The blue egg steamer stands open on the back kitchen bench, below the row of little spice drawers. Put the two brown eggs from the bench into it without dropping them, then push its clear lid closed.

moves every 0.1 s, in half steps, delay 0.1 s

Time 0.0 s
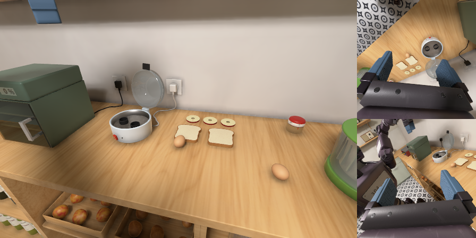C530 R541507253428507569569523569094e560568166 L433500351501600500449501586094e353474325

hold
L509504499501504502500
L520510497504512502500
L537518496508520505500
L552524496511528507500
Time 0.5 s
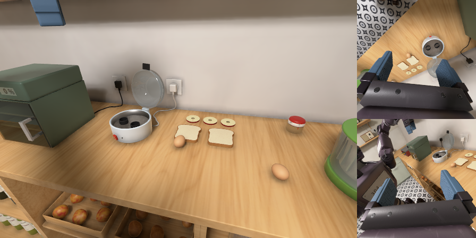C530 R541507253428507569569523569094e560568166 L436501351500600502454498589094e354475327

L561526495512534509500
L565528495511536507497
L564530493511536507500
L564530493512536509500
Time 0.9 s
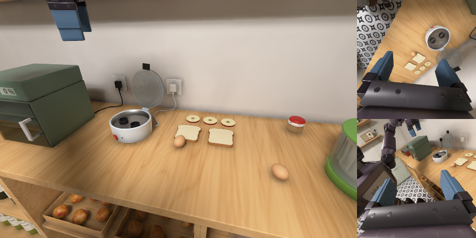C530 R541507253428507569569523569094e560568166 L448506350495599511477488597091e364480340

L562530494512534509500
L563532496511534507500
L562532494511536507500e590560557
L563532491512536509497e580530537
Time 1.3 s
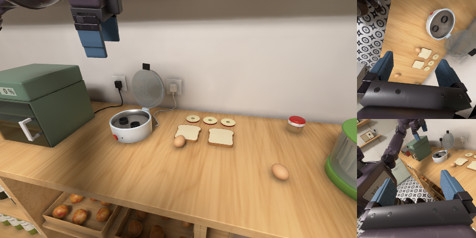C530 R541507253428507569569523569094e560568166 L463514349494597523506478597091e387498361

L563530491514536508500e570514525
L562532494514536508496e571514519
L561536495512536509500e566512515
L562536494512534509500e560508512
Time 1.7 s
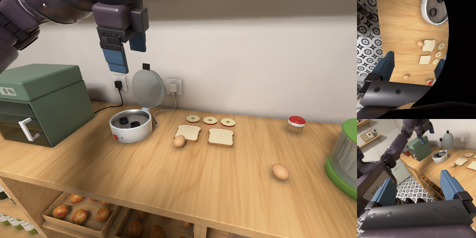C530 R541507253428507569569523569094e560568165 L474519347495594533529470591087e398500365

L561534492511534507500e557498509
L560534494511536507500e554498504
L561534495514536508500e552490500
L561536495514536508497e553488498
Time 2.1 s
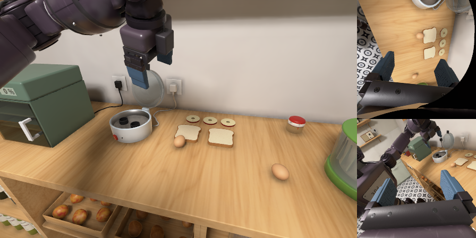C530 R541507253428507569569523569094e560568166 L487526346499591542553465578087e411501367

L561534492513536506500e550490497
L560536494511536507500e554510499
L561536495511536507500e552518500
L561540495512536509500
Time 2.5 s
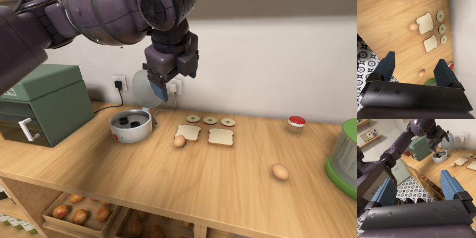C530 R541507253428507569569523569094e560568166 L501535345506586551574462555084e424501367

L560538494514536508500
L559540492514534508500
L560540494511534507500
L560540494511536507497
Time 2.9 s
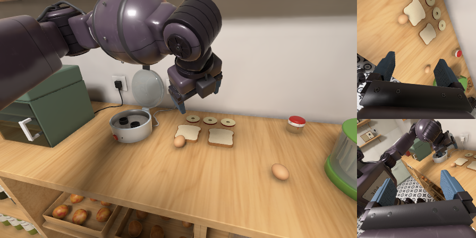C530 R541507253428507569569523569094e560567166 L512542343513582556586463534084e433505366

L559540492512536509500
L559540492514536508500
L559542492514536508500
L557542493511536507497
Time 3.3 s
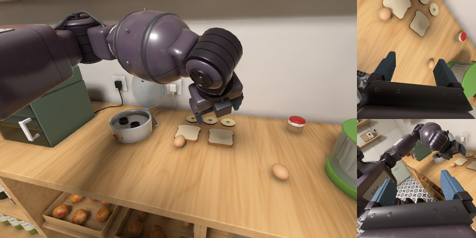C530 R541507253428507569569523569094e560567166 L526551341525577559594467504081e444511365

L557542493511536507500
L557544493512536509500
L556544491512536509500
L556544491511536507500
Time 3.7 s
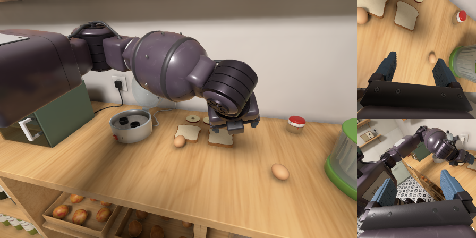C530 R541507253428507569569523569094e560567166 L538560340535574558594474477079e451515363

L556544491513536506500
L556546491513536506497e532514487
L556548491512534509500
L554546492512534509500
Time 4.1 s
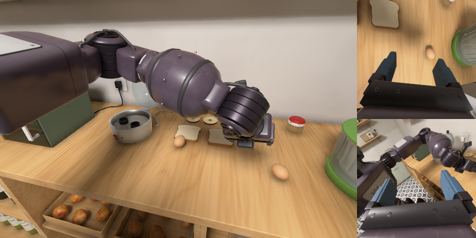C530 R541507253428507569569523569094e560567166 L549568338544571555587481454079e456518361

L554546492511536507500
L554546492511536507500
L554546492511536507500
L553546491511534507500
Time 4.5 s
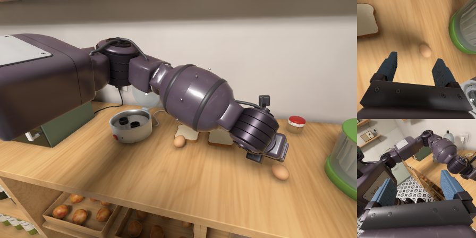C530 R541507253428507569569523569094e560568166 L562579336554569548571493430076e464523356

L544540491510530505500
L534528493508522505500
L520516497504514502500
hold
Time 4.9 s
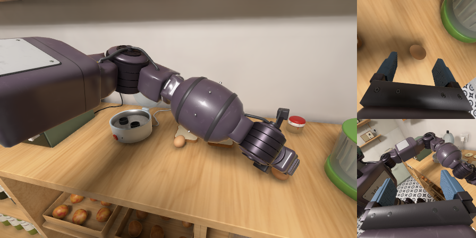C530 R541507253428507569569523569094e560568166 L569585335559568543559500420076e468526354

hold
hold
L503502501500500500495
L514510508
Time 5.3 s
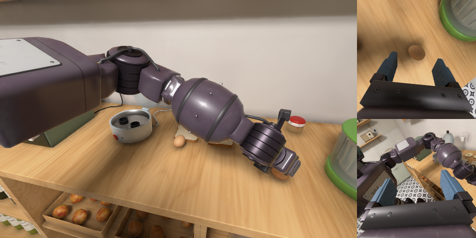C530 R541507253428507569569523569094e560568166 L569585335560568542558500419076e469526354

L527522514500498500500
L539540521500498500495
L544556522
L534556521
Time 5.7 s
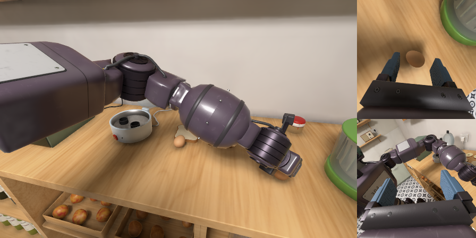C530 R541507253428507569569523569094e560568166 L576591338559568543559500419065e472530351

L521546515
L511532510
L505524504
L501514502
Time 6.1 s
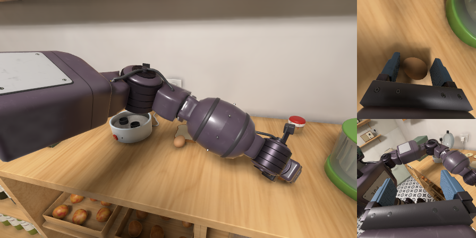C530 R541507253428507569569523569094e560567166 L580601341559568543559500419065e476537347

hold
hold
L500498500501500502495
hold
hold
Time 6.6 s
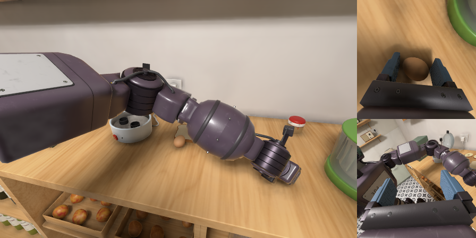C530 R541507253428507569569523569094e560568166 L580601341559568543559500419065e476537347

hold
L500500500500500500495
hold
L500500500500500500495
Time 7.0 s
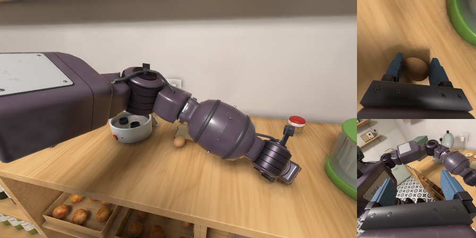C530 R541507253428507569569523569094e560568166 L580601341559568543559501419055e476537347

hold
L500500500500500500495
hold
L500500500500500500495
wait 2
L500476500500494500500
L497448502499488498500
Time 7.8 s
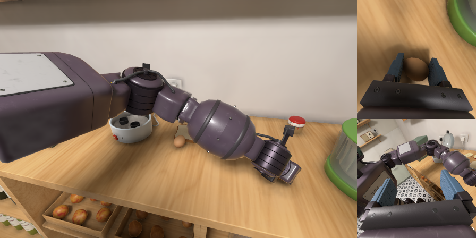C530 R541507253428507569569523569094e560568166 L580601341559568543559501419052e476537347

L486418508499478498500
L468410517498472501500
L444418530498468501500e470442528
L418442542498468501500
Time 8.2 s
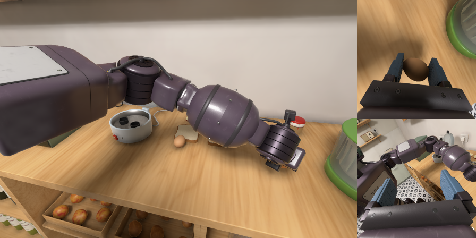C530 R541507253428507569569523569094e560567166 L577587343553568550569500428052e475529349

L401468550498470501500
L395484551497472502500
L394492552498472501500
L394492552498472501500
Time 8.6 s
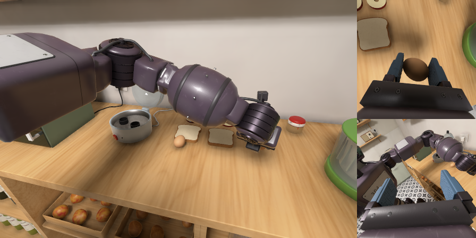C530 R541507253428507569569523569094e560568166 L558579352541570559583499444052e462522358

L392494553498474501500
L394494552498474501500
L391496552498474501500
L392494551499472503500e423476520
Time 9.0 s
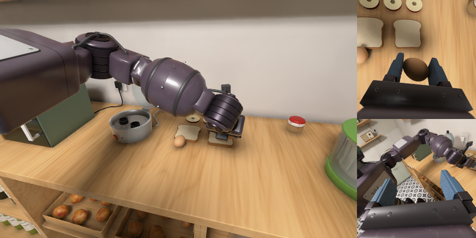C530 R541507253428507569569523569094e560568166 L536577362529570565592498460052e446519365

L394494552498472501500e422474515
L394494552498474501500
L391494552498474501500
L390492550498474501500
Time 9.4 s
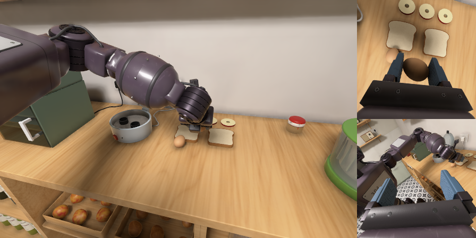C530 R541507253428507569569523569094e560568166 L514576373516571568598498478052e429514368

L394492549498474501500
L394494549498474501500
L394494549498474501500
L394492549499474503500
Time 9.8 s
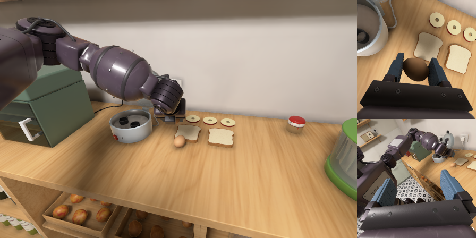C530 R541507253428507569569523569094e560568166 L492575383503572569600499497052e411510368

L393498548499474503500
L395506547498474501500
L398518547498482501500
L405526545500490500500
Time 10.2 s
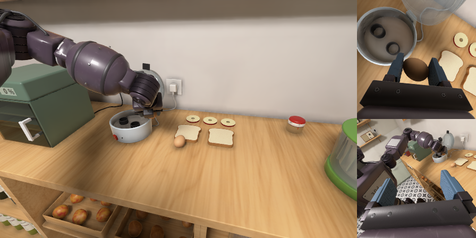C530 R541507253428507569569523569094e560568166 L470575393490573568599500515052e395505365

L425530535
L447526524
L472514512
hold
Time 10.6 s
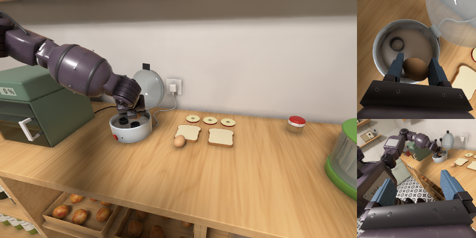C530 R541507253428507569569523569094e560568166 L453581401487573567598499520052e385503362

L502500499
L502500499
hold
hold
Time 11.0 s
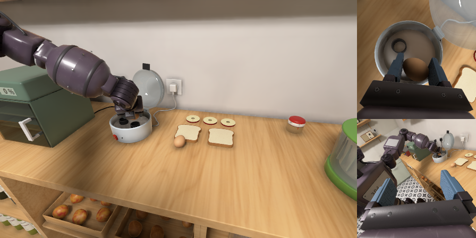C530 R541507253428507569569523569094e560568166 L453581402487573567598499520052e385503362

L504514502
L506528506
L506532506499500503500
L502522503
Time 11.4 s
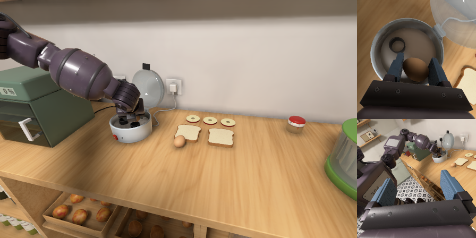C530 R541507253428507569569523569094e560568166 L454585402487573567598500520052e387505363

L500514500
L500512500500500500511
hold
hold
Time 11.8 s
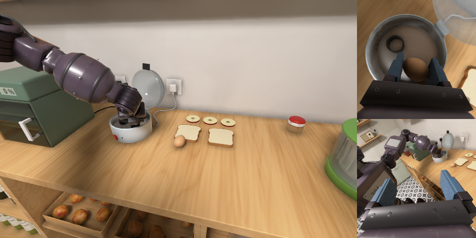C530 R541507253428507569569523569094e560568166 L454588403486573567598501520052e388506364

hold
hold
hold
hold
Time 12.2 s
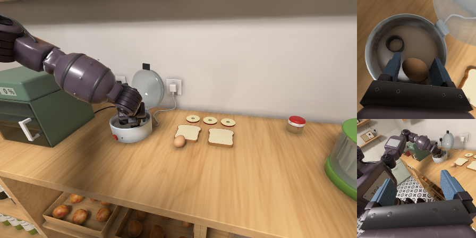C530 R541507253428507569569523569094e560568166 L454588403486573567598501520063e388506364

hold
L501478497
L503452493
L514430484502504499500
L526426474500508500500
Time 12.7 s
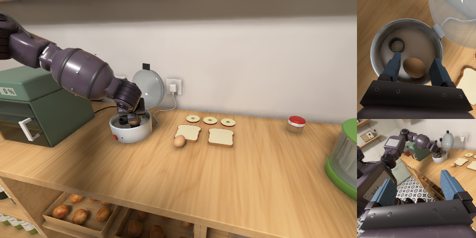C530 R541507253428507569569523569094e560568166 L455579401487573567598500519063e386503362

L549454465500518500500
L568492458500530500500e527500509
L583520451500536500500
L589526447500538500500
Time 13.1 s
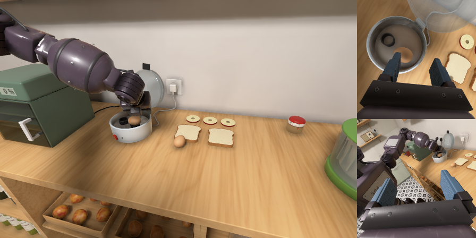C530 R541507253428507569569523569094e560568166 L468575393500573569600500500063e390503363

L590532444499538498500
L590532444501538497500
L588532445502538499500
L584530445500536500500
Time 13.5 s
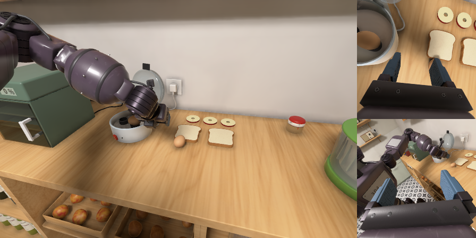C530 R541507253428507569569523569094e560568166 L486581381518572567596500473063e402509367

L568524458500528500500
L549518469499520498500
L525508484499512498500
L507502493
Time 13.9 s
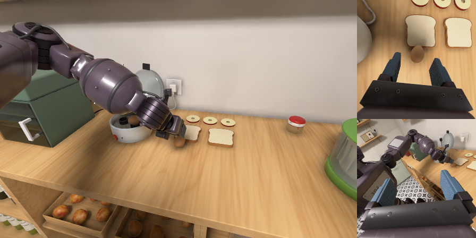C530 R541507253428507569569523569094e560568166 L497585374528572563591500459063e409513369

hold
hold
L506514513500500500495
L513528525
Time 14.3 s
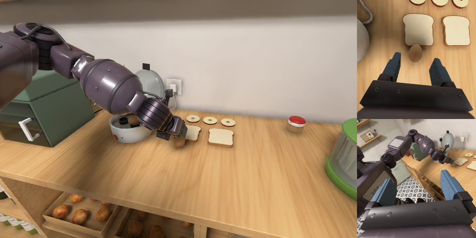C530 R541507253428507569569523569094e560567166 L497586375529572563591499458063e410514369

L518548536501498502500
L518558541e528526504
L516558533500500500496e527526502
L509544522
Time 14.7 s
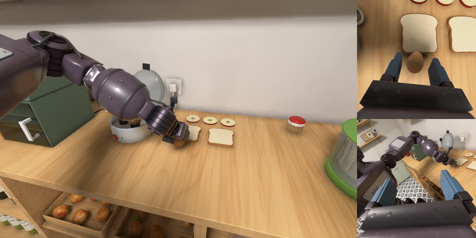C530 R541507253428507569569523569094e560567166 L501596382528572563591500459055e415519369

L503532512
L501524506
L502512503
hold
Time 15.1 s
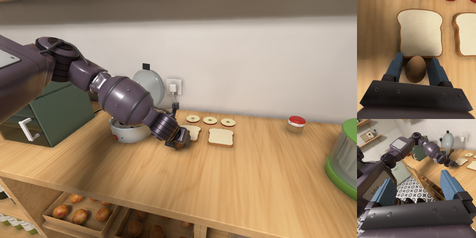C530 R541507253428507569569523569094e560567165 L502602384528572563591500459055e417522369

hold
L500500500500500500495
hold
hold
L499500498500500500495
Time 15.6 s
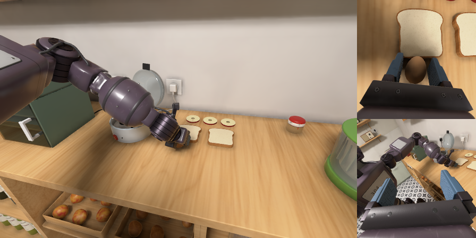C530 R541507253428507569569523569094e560567165 L502602384528572563591500459050e417522369

hold
L500500500500500500495
hold
L500500500500500500495
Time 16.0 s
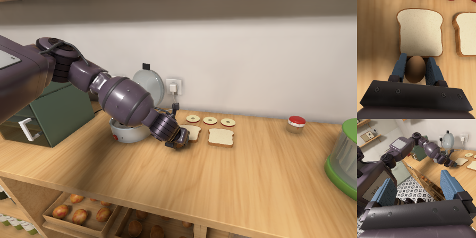C530 R541507253428507569569523569094e560567166 L502602384528572563591500459041e417522369

hold
L500500500500500500495
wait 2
L500478500500502500500
L500454500500504500500
L493426504500506500500
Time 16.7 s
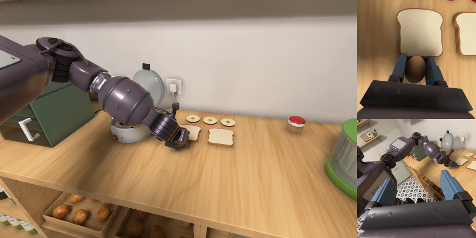C530 R541507253428507569569523569094e560568166 L502601384529572563591500459040e416521369

L482414509500508500500
L461414520500512500500
L439430531500512500500
L421452540500510500500
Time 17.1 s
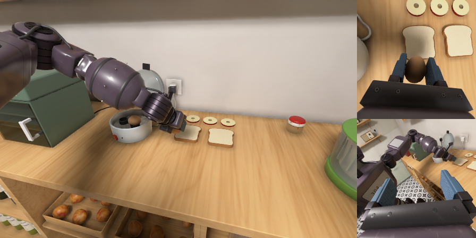C530 R541507253428507569569523569094e560567166 L498584386532572561588500453040e406511368

L412470543500510500500
L407482544500510500500
L407484544500510500500
L407484544500508500500
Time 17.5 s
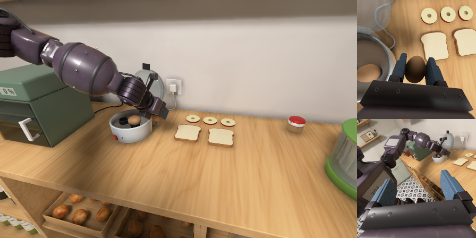C530 R541507253428507569569523569094e560567166 L478576395538572558584500446040e383501360

L405484545501508502500
L405492545501510502500
L407502544500510500500
L409516543
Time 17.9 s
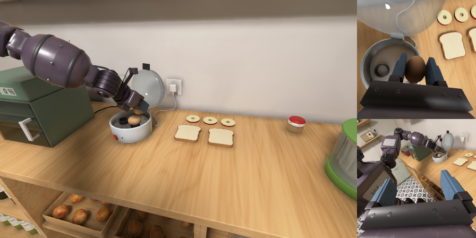C530 R541507253428507569569523569094e560567166 L461574403541572556581501441040e372495354

L415524541e472492477
L433526532
L454522521
L476514510
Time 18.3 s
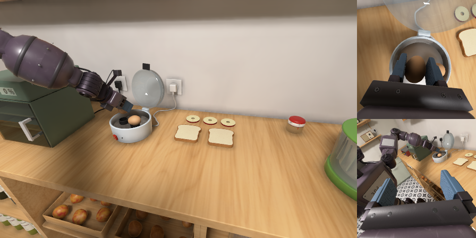C530 R541507253428507569569523569094e560568166 L444579412542572555579500439040e366493349

hold
L500500500
hold
L502502499
L503514493
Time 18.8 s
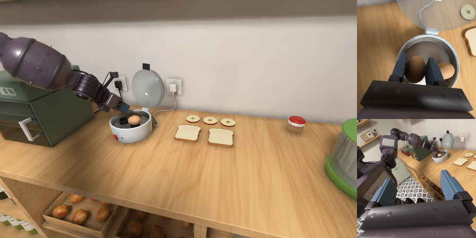C530 R541507253428507569569523569094e560568166 L441580413542572555579500439040e366493349

L505528490498500501500
L504532491
L503524493
L501518497
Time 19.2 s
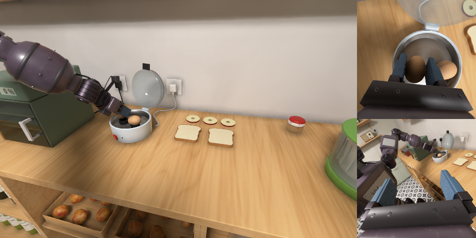C530 R541507253428507569569523569094e560568166 L442586412542573555579500439040e368495351

L501512497500502500510
L500508500
L500504500500500500500
hold
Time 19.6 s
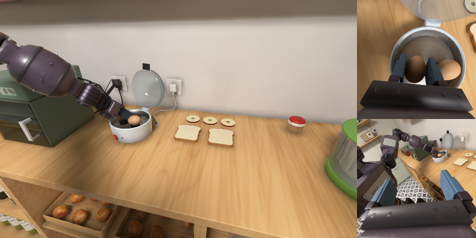C530 R541507253428507569569523569094e560568166 L442587411542572555579500439040e369495351

hold
hold
hold
hold
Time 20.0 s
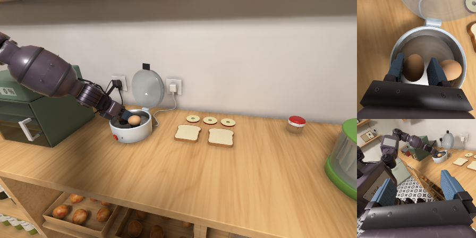C530 R541507253428507569569523569094e560568166 L442588411542572555579500439050e369496351

hold
L498478497
L497452495
L498420497
L507404500500498500460e470470467
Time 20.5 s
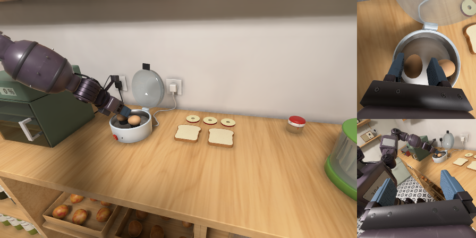C530 R541507253428507569569523569094e560568166 L442579411542572555579500439050e365492348

L521398511500488500460e481480477
L533402522500478500460e497494495
L542408530500472500500
L550410535502472499500
